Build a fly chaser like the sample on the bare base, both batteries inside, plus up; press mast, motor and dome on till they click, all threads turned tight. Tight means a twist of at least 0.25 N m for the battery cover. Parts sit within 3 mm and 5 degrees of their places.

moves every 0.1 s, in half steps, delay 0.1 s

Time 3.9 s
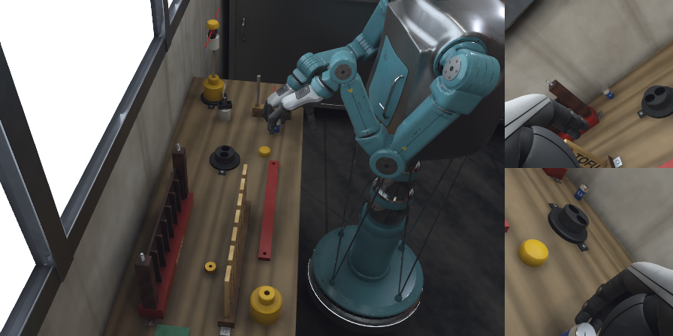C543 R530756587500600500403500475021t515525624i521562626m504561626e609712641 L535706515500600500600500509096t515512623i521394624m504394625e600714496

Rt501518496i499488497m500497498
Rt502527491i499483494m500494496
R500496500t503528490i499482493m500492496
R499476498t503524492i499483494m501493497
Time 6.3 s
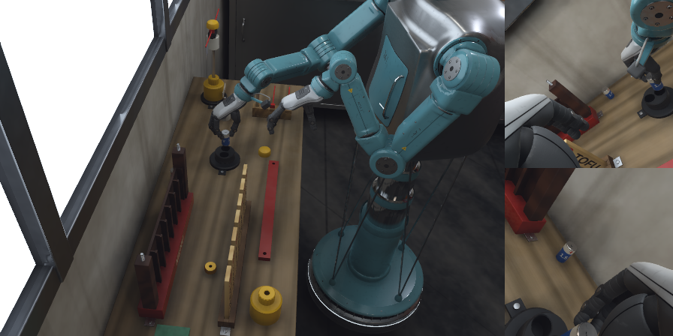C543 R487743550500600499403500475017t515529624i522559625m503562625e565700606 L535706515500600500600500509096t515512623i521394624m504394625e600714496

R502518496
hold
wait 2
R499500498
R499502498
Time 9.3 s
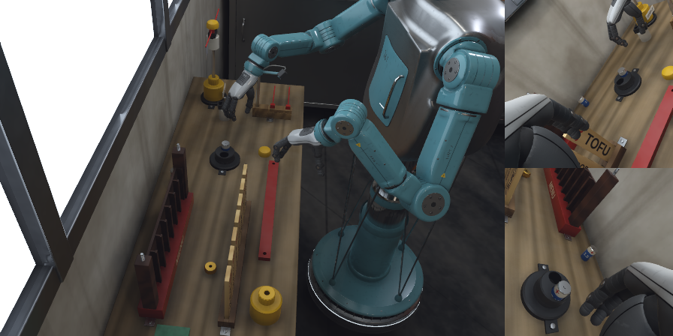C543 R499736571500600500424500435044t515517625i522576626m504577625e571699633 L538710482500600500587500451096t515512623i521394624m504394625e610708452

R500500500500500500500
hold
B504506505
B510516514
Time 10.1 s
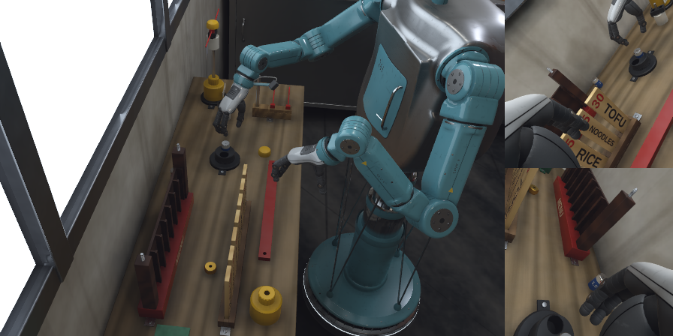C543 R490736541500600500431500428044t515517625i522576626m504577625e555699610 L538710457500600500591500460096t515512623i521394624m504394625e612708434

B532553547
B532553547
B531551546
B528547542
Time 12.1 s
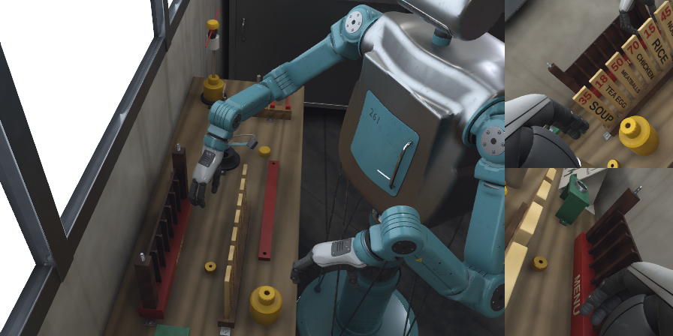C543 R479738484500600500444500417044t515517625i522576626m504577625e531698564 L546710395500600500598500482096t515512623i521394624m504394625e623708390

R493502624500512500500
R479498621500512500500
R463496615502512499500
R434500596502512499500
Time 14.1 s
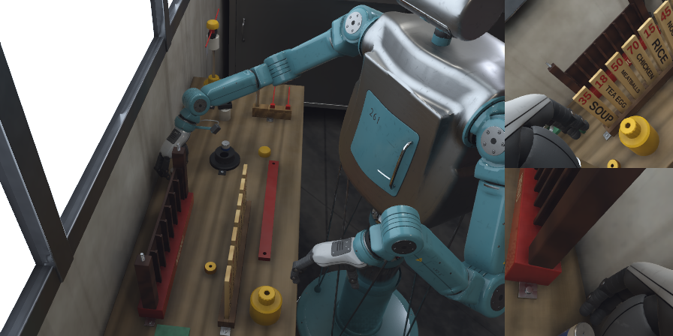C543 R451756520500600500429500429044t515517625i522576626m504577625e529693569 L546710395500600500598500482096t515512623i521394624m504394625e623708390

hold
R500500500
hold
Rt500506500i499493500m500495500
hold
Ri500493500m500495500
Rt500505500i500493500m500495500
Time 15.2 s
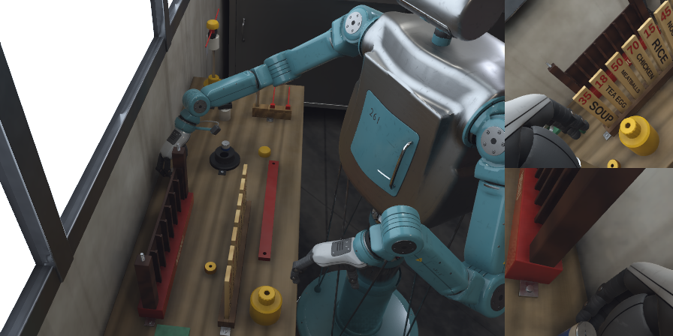C543 R451756520500600500429500430023t515527625i521563626m505566625e529693569 L546710395500600500598500482096t515512623i521394624m504394625e623708390

Rm500495500
Rm500495500
Rt501508498i500494498m500499499
Rt501518495i499488496m500497498
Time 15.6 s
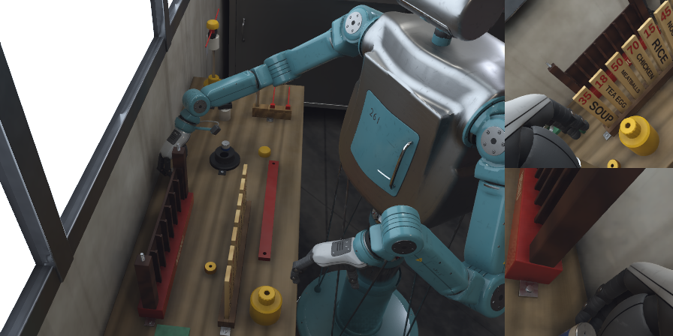C543 R451756520500600500429499430021t515526625i521562626m504562626e529693569 L546710395500600500598500482096t515512623i521394624m504394625e623708390

Rt502522493i499486495m500496497
Rm500495498
R500488500m500494498
R503464501500502500500t502520494i499485495
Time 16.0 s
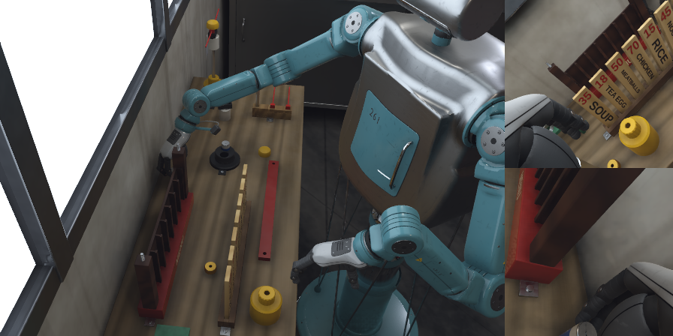C543 R451756520500600500429500430018t515529624i521561626m504563625e529693570 L546710395500600500598500482096t515512623i521394624m504394625e623708390

R518448512500510500500t502521494
R546448530500522500500t502521493
R571454546500532500500t502523492i500484494m500493497
R588462554500536500500t503525491i499482493m500492496
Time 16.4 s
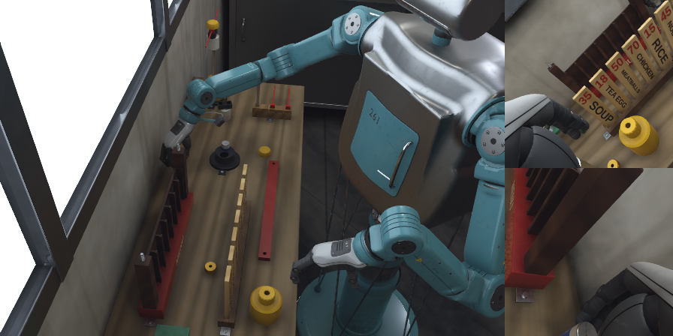C543 R457746525499600500422499438018t515529624i521561626m504563625e537690583 L546710395500600500598500482096t515512623i521394624m504394625e623708390

R595464557499536498500t503526491i499481493
R598462558499536498500e578462578
R591468555499536498500m501492497
R581486550500534500500
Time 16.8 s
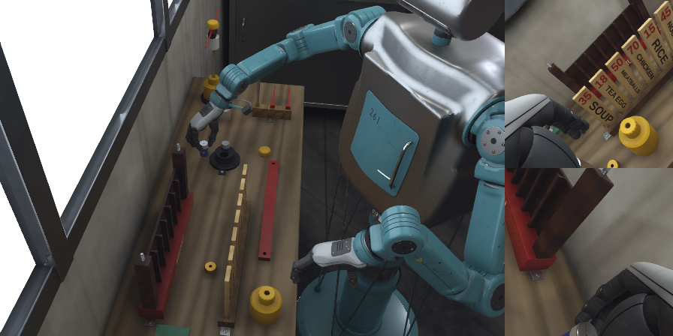C543 R477738536499600500408499460017t515529624i521561626m504562625e553682599 L546710395500600500598500482096t515512623i521394624m504394625e623708390

R558510536500526500500
R528534517
R508536504501504497500
R500520500
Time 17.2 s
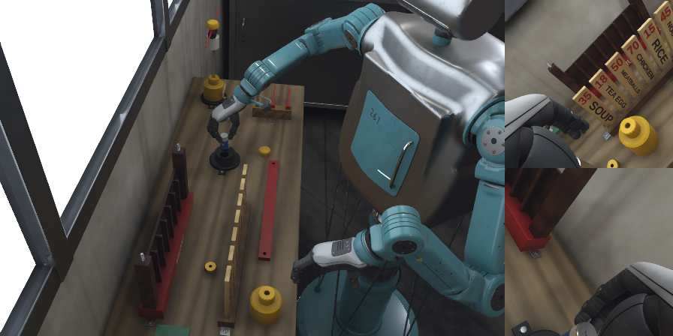C543 R488741542499600499403499474017t515529624i522561626m504562625e562684601 L546710395500600500598500482096t515512623i521394624m504394625e623708390

hold
hold
R499506498
R497512499498500501500
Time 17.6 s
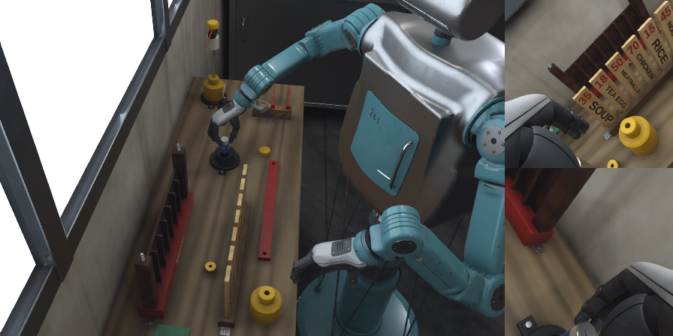C543 R487743542500600500403500475017t515529624i522561626m504562625e562685600 L546710395500600500598500482096t515512623i521394624m504394625e623708390

R497516499
R499516498498500501500
R499520498
R500528500
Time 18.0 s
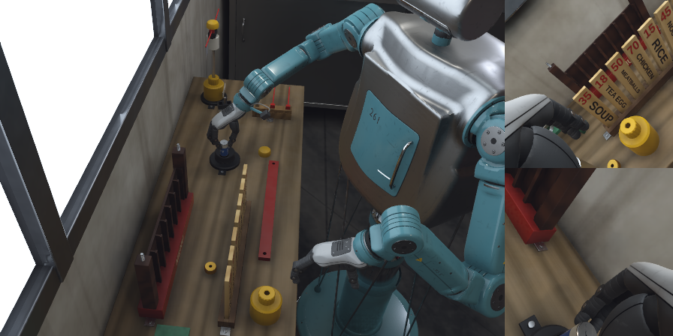C543 R487747542499600498403499475017t515529624i522561626m504562625e563687599 L546710395500600500598500482096t515512623i521394624m504394625e623708390

R500534500
R499530498
R500518500
R500506500
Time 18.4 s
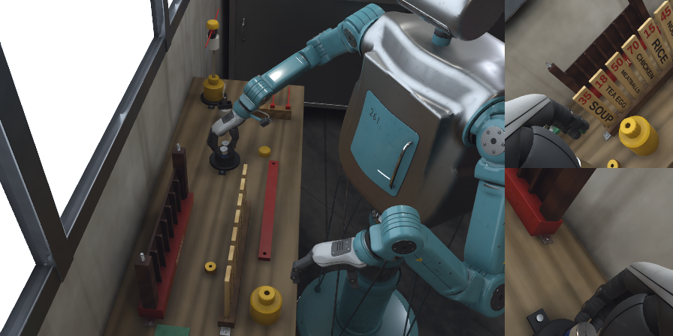C543 R487753542499600498403499475017t515529624i522561626m504562625e564690597 L546710395500600500598500482096t515512623i521394624m504394625e623708390

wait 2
Rt502514497i499491497m500496499
Rt500501500i500499500m500499500
Rt500499500i500501500m500501500
Rt500499500i500502500m500502500
Rt500499500i500502500m500503500
Rt500498500i500503500m500503500
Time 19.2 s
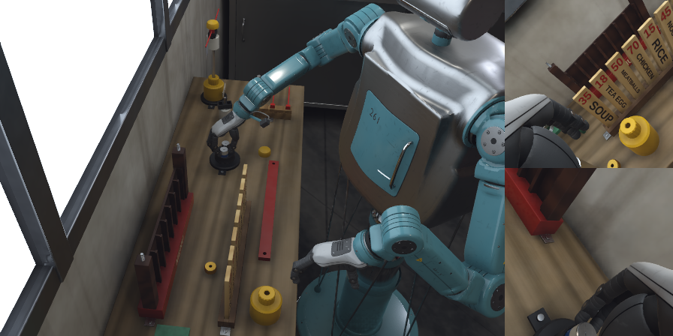C543 R487753542499600498403499475022t514526625i522563626m504564625e564690597 L546710395500600500598500482096t515512623i521394624m504394625e623708390

Rt501492499i500510499m500508500
Rt501488499i500514499m500513500
Rt501485500i500517500m500516500
Rt500484500i500517500m500518500
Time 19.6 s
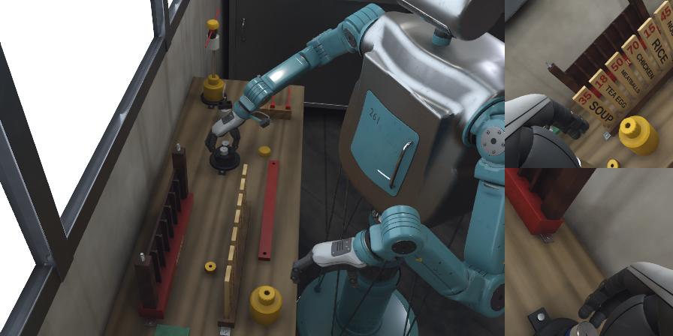C543 R487753542499600498403499475047t515515624i522577625m504578625e564690597 L546710395500600500598500482096t515512623i521394624m504394625e623708390

Rt500483500i500517500m500518500
Rt500482500i499517500m500518500
Ri499513500
hold
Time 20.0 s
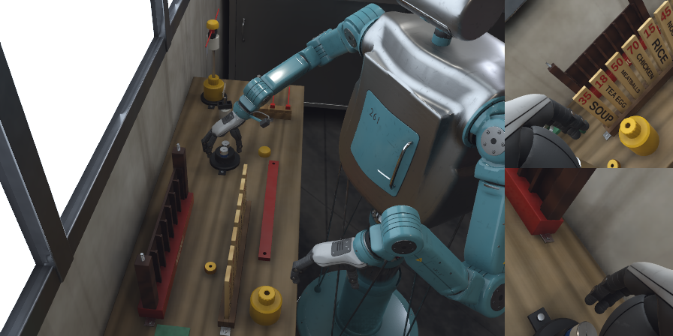C543 R487753542499600498403499475087t515495625i521597626m504598626e564690597 L546710395500600500598500482096t515512623i521394624m504394625e623708390

hold
hold
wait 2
R500486500
R500462500
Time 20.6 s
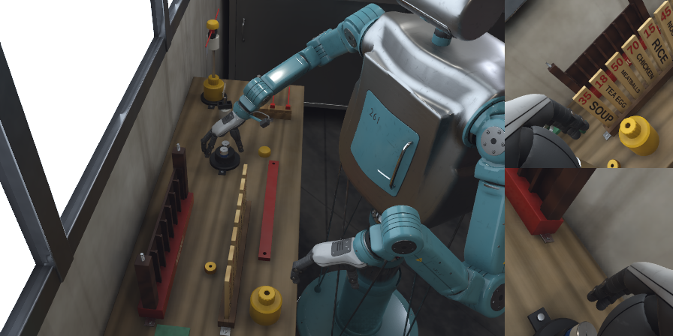C543 R487753542499600498403499475094t515492624i521601626m504601625e564690597 L546710395500600500598500482096t515512623i521394624m504394625e623708390

R502440484500496500500
R507430452500490500500
R511428426500484500500
R517430410500482500500
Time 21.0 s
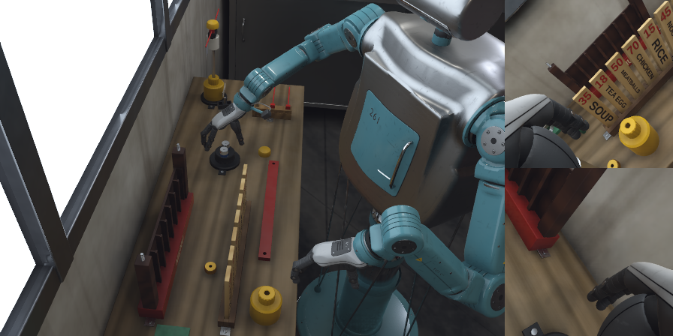C543 R488740535499600498405498470094t515492624i521601626m504601625e559687598 L546710395500600500598500482096t515512623i521394624m504394625e623708390

R523432401500480500500
R529436399500480500500
R534440399499480498500
R537444396499480498500
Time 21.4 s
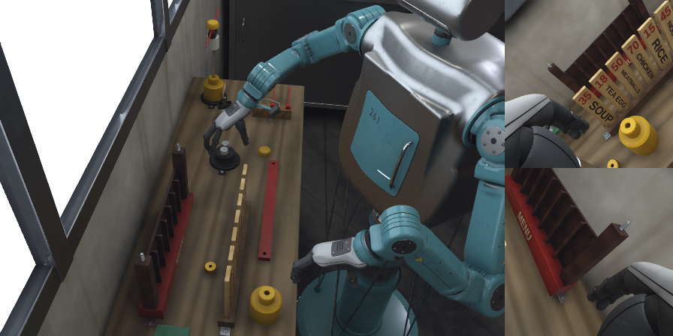C543 R492727517499600499409498458094t515492624i521601626m504601625e550690592 L546710395500600500598500482096t515512623i521394624m504394625e623708390

R542448396500480500500
R544454396500480500500
R546460395500480500500
R547466393500480500500
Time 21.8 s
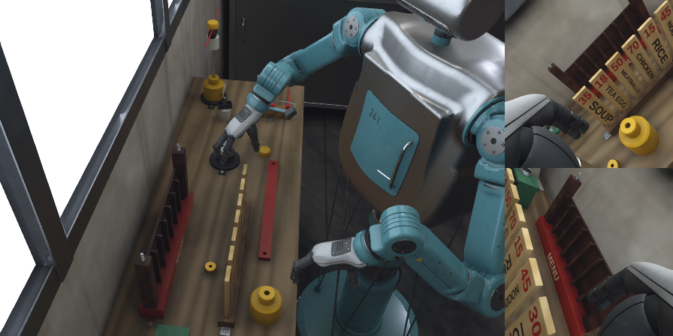C543 R502715493499600499417499444094t515492624i521601626m504601625e536700568 L546710395500600500598500482096t515512623i521394624m504394625e623708390

R548474392499480498500
R547484390501480497500
R546494388502478499500
R542506386500478500500
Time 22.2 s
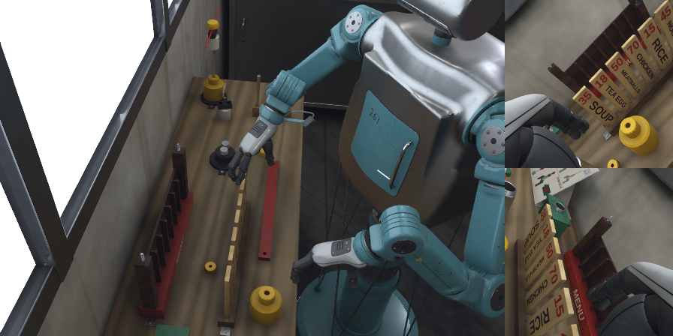C543 R511711469500600500426500432094t515492624i521601626m504601625e530702544 L546710395500600500598500482096t515512623i521394624m504394625e623708390

R537518385498480501500
R531528386498480501500e494488422
R523538386500480500500e488478434
R516548389499480498500e498482435
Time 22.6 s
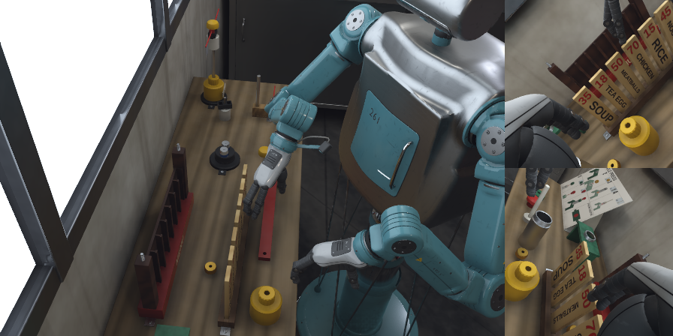C543 R519715445499600500438500422094t515492624i521601626m504601625e529700526 L546710395500600500598500482096t515512623i521394624m504394625e623708390

R508554392499480498500e509488434
R502560394497480499500
R495564402497482499500
R492564412497484499500e509476441
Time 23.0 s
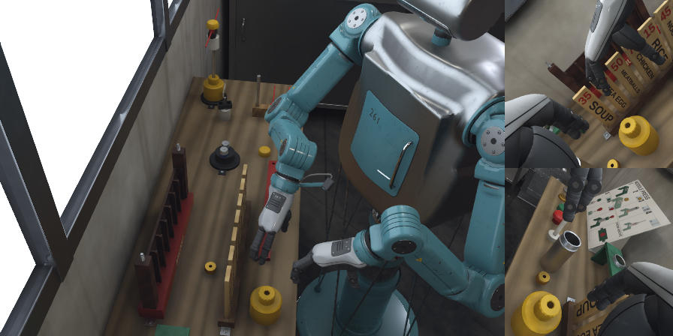C543 R520726422500600501450501414094t515492624i521601626m504601625e532697511 L546710395500600500598500482096t515512623i521394624m504394625e623708390

R492558433497486499500e495468456
R492552462497492499500e489474476
R493538486e493488493
R495520496497500499500
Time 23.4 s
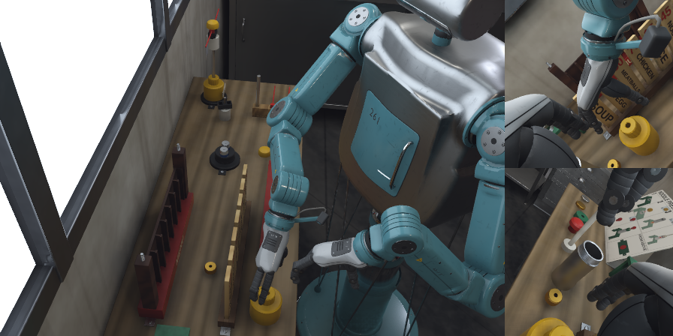C543 R519737410500600501457501410094t515492624i521601626m504601625e531692505 L546710395500600500598500482096t515512623i521394624m504394625e623708390

hold
hold
R499500503500500500500
R499512503
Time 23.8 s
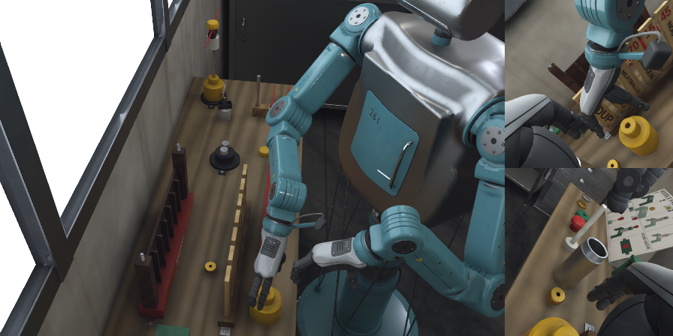C543 R518739409500600500457500410094t515492624i521601626m504601625e531692505 L546710395500600500598500482096t515512623i521394624m504394625e623708390

R501534502e497498502
R503550501e493494500
R498558501e492490496
R498554501e496490493
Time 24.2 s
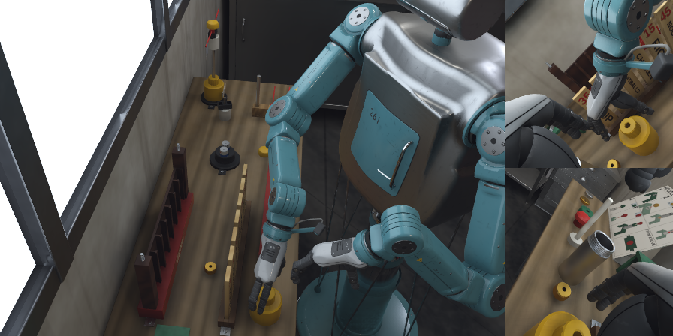C543 R519747410500600500457500410094t515492624i521601626m504601625e530691504 L546710395500600500598500482096t515512623i521394624m504394625e623708390

R500544500e497490492
R500528500e498492494
hold
hold
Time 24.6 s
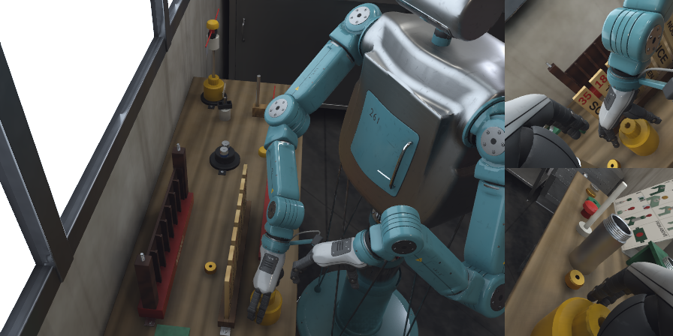C543 R518755410500600500457500410094t515492624i521601626m504601625e529689503 L546710395500600500598500482096t515512623i521394624m504394625e623708390

hold
Rt500505500i500498500m500495500
R500500500
Rt500504500i500497500
Rt500504500i500497500m500495500
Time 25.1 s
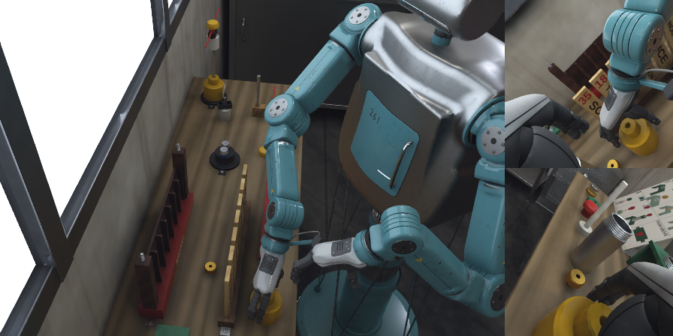C543 R518755410500600500457500410086t515497625i521599626m504597625e529689503 L546710395500600500598500482096t515512623i521394624m504394625e623708390

Rt500504500i500497500m500495500
Rt500504500i501497500m500495500
Rt500504500i501497500m500495500
Rt500504500m500495500
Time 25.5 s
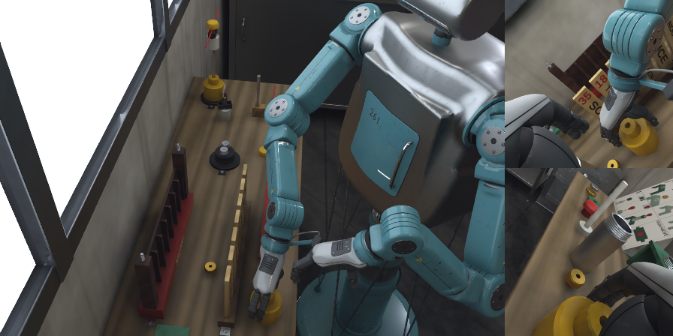C543 R518755410500600500457500410077t515501625i521595626m504591625e529689503 L546710395500600500598500482096t515512623i521394624m504394625e623708390

Rt500504500i500497500m500495500
Rt500499500m500500499
Ri500497500m500501500
hold
Ri500498499
Ri500497500
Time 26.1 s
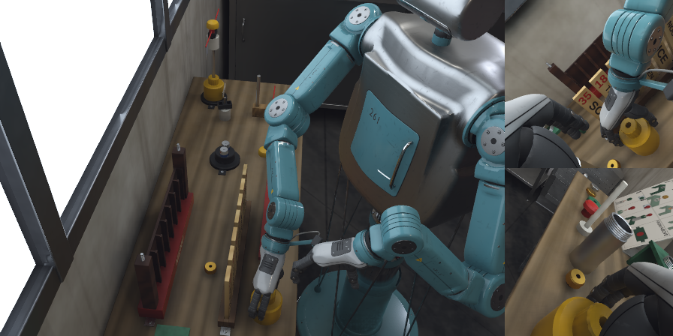C543 R518755410500600500457500410074t515501625i521590626m504590625e529689503 L546710395500600500598500482096t515512623i521394624m504394625e623708390

Ri500501500
Rt500510500i500495500m500496499
Rt501521500i499489500m500493499
Rt501528498i499483499m500491499
R501488504500498500500
R502464511500494500500t501527497i499481499m501489499e471482517
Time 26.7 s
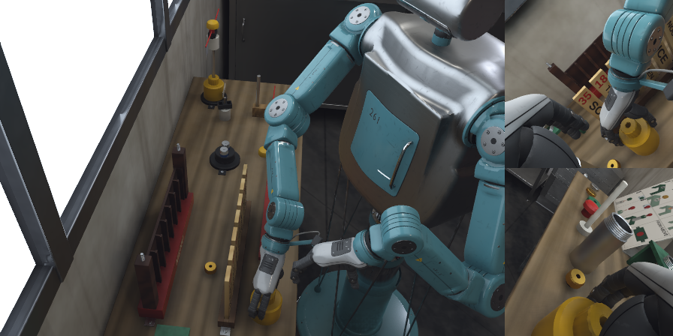C543 R519755410500600500457500410069t515505625i521589625m504589625e529689503 L546710395500600500598500482096t515512623i521394624m504394625e623708390

R505456537500482500500e452480546
R510468580500464500500e440484587
R514482613500450500500m500489499e439484615
R518488625502444499500e445472620
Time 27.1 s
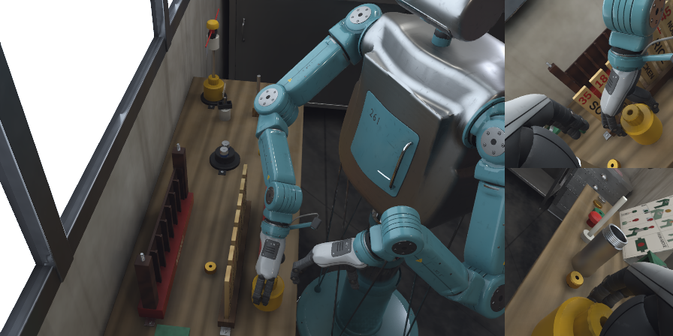C543 R520747421499600500475499403068t515505624i521588625m504588625e518685520 L546710395500600500598500482096t515512623i521394624m504394625e623708390

R518490629502442499500e452462616
R515488629501442497500
R514488630501442497500
R511484629502440499500
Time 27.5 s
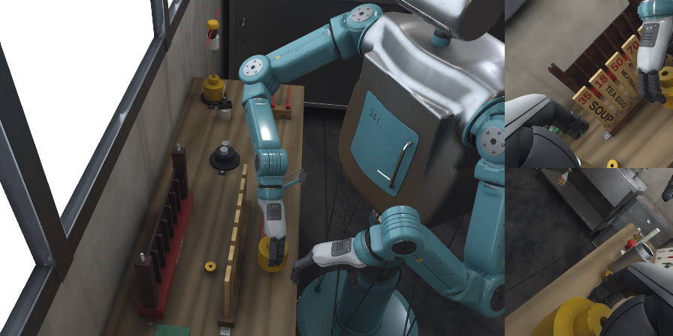C543 R524745445499600500511500401068t515505624i521588625m504588625e511679538 L546710395500600500598500482096t515512623i521394624m504394625e623708390

R507482630502440499500
R502480630502442499500
R497478629502442499500
R488476628502442499500
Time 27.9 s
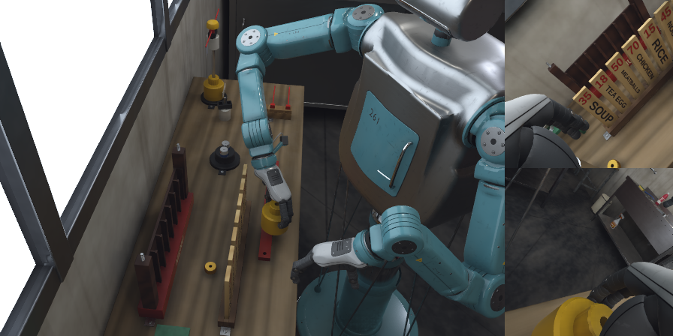C543 R525741476499600500555500417068t515505624i521588625m504588625e510667564 L546710395500600500598500482096t515512623i521394624m504394625e623708390

R476472624501440497500
R465470621501440497500
R453470617502442499500e514466543
R442470612502442499500
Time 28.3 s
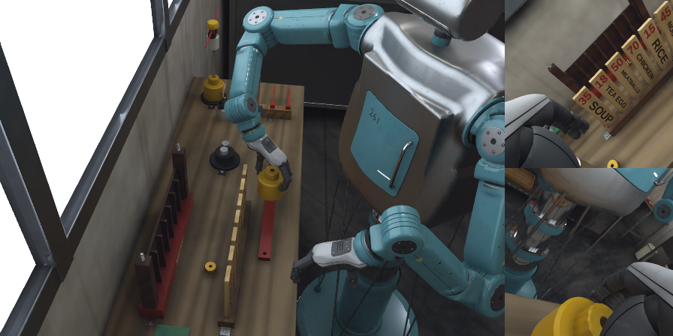C543 R520735502500600499585500447068t515505624i521588625m504588625e514661577 L546710395500600500598500482096t515512623i521394624m504394625e623708390

R429472607502442499500
R422478604503440501500
R416482601503440501500
R415488599502442499500e492480491
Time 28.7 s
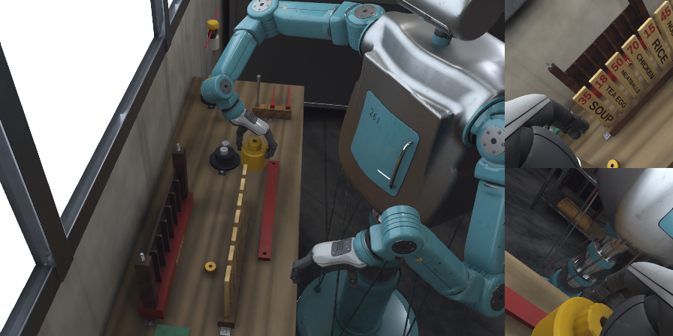C543 R506730524500600499599500487068t515505624i521588625m504588625e515657579 L546710395500600500598500482096t515512623i521394624m504394625e623708390

R417496596500444500500e490482488
R422504589501446502500e488490486
R441518570503460501500
R468534538503478501500
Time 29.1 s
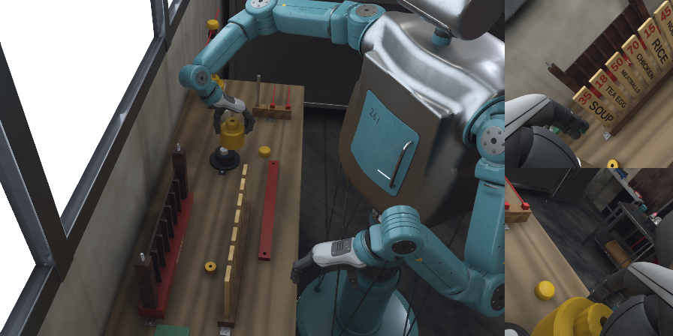C543 R490730544501600499597500526068t515505624i521588625m504588625e513655577 L546710395500600500598500482096t515512623i521394624m504394625e623708390

R488536515
R498520504
hold
R500500500
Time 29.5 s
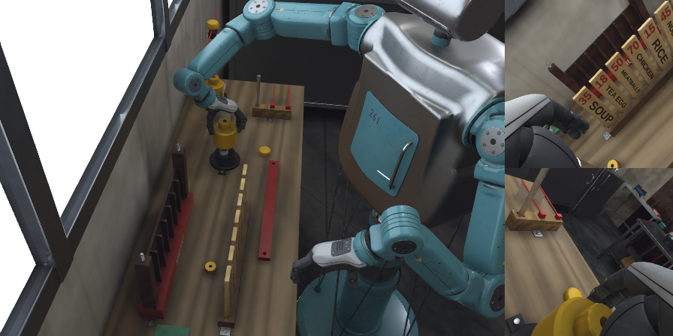C543 R487735547501600500595500532068t515505624i521588625m504588625e513657575 L546710395500600500598500482096t515512623i521394624m504394625e623708390

hold
R500504500
R500510500
R500514500t500527497i500482499m501490499
R500516500
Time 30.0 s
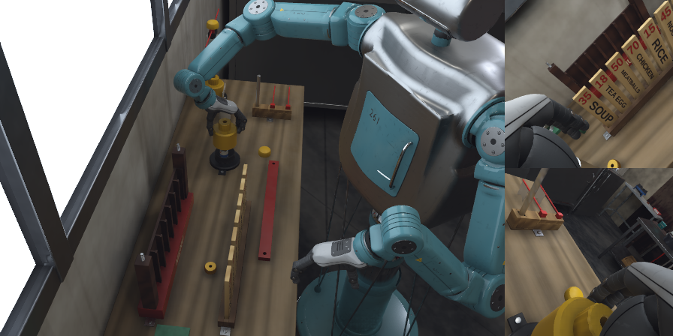C543 R487736547500600500595500531068t515505624i521588625m504588625e513657575 L546710395500600500598500482096t515512623i521394624m504394625e623708390

R502520499
R502524499
R500526500
R500530500
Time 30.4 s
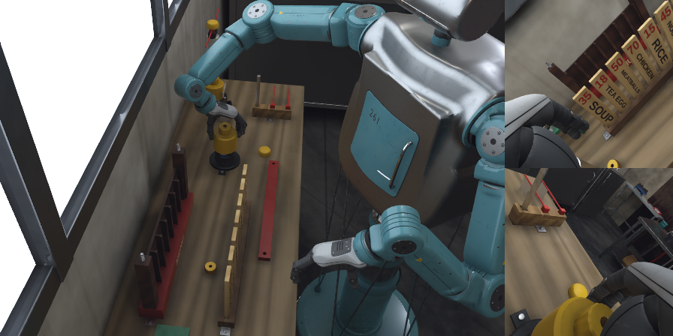C543 R487741547500600500595500531068t514505624i522588626m504588625e512660573 L546710395500600500598500482096t515512623i521394624m504394625e623708390

R500532500
R500532500
R500530500
R500528500
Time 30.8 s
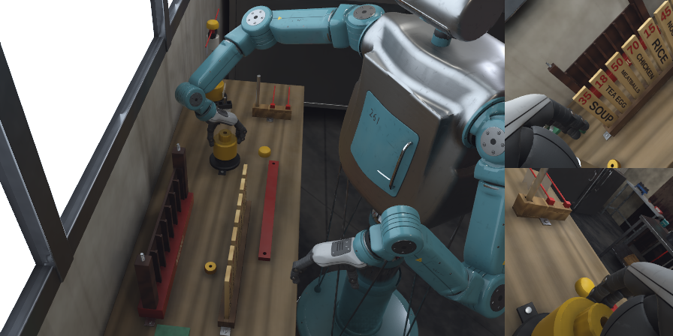C543 R487748547500600500595500531068t514505624i522588626m504588625e512664571 L546710395500600500598500482096t515512623i521394624m504394625e623708390

R500520500500524500500
R500510500500566500500t502527498e510506512
R502504499500598500500e517500529
R503504498500610500500
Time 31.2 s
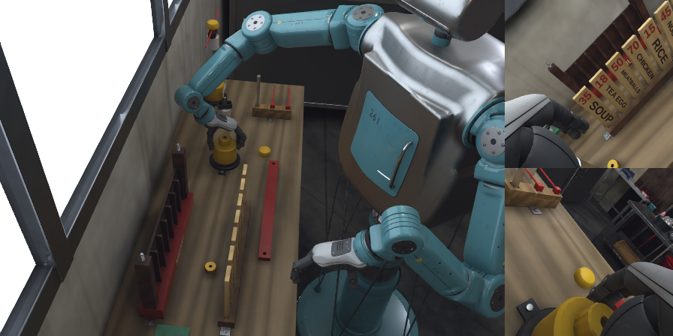C543 R487751547500600500600500501068t514505624i522588626m504588625e514665573 L546710395500600500598500482096t515512623i521394624m504394625e623708390

R503504498498612501500
R502504499498610501500
R501504497500610500500t503528497i498484499e545482568
R501504497499612498500
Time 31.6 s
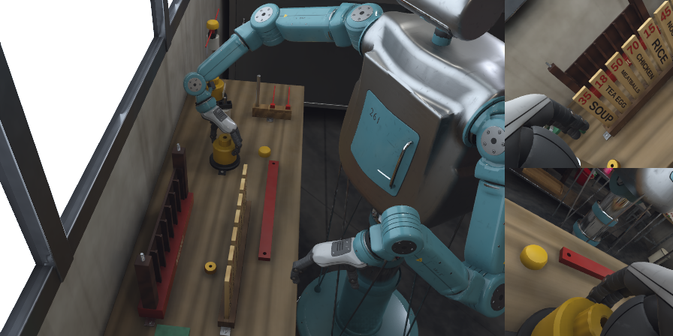C543 R488751547500600500571500429068t514504624i522587625m504588625e522663586 L546710395500600500598500482096t515512623i521394624m504394625e623708390

R501504497497612499500
R501504497498612501500
R501504497500600500500
R501504497498576501500
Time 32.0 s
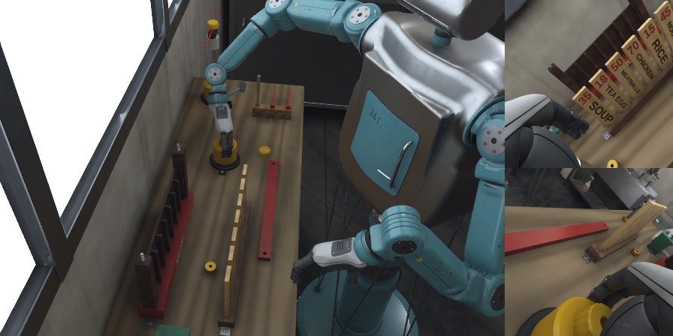C543 R488751547499600500498500400068t515504624i521587625m504587625e533657598 L546710395500600500598500482096t515512623i521394624m504394625e623708390

R501504497498560501500
R499504498500554500500
R499504498500548500500e504484507
R499504498500536500500
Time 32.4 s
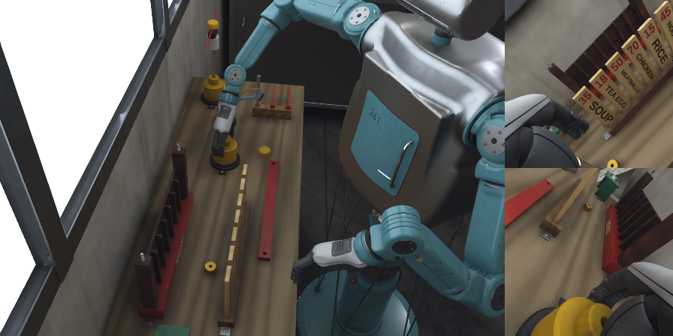C543 R487751546499600501456500410068t515504624i521587625m504587625e536653601 L546710395500600500598500482096t515512623i521394624m504394625e623708390

R500504500499526498500
R500504500499522498500
R501504497499520498500
R501504497500520500500
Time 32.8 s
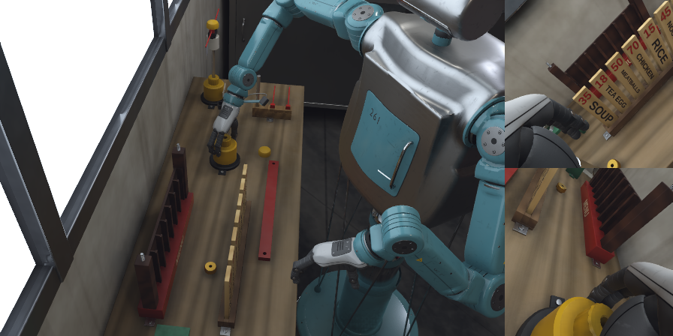C543 R487751546499600500440500420068t515504624i521587625m504587625e536652602 L546710395500600500598500482096t515512623i521394624m504394625e623708390

R501504497500520500500
R501504497500520500500
R501504497499520498500
R499504498499522498500
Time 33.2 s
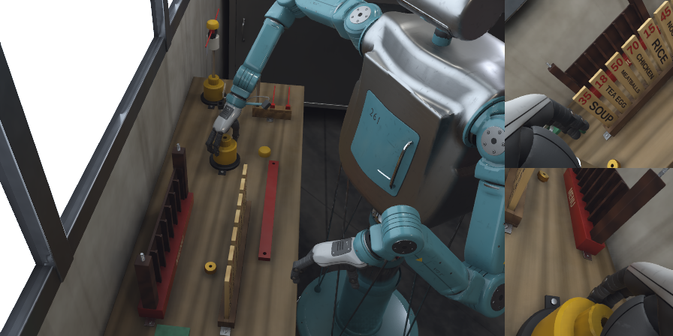C543 R488751546499600500429500429068t514504624i521587625m504587625e538653603 L546710395500600500598500482096t515512623i521394624m504394625e623708390

R499504498500522500500t504528498i500484499m500491499
R499504498500528500500
R499504498500552500500
R499504498500578500500
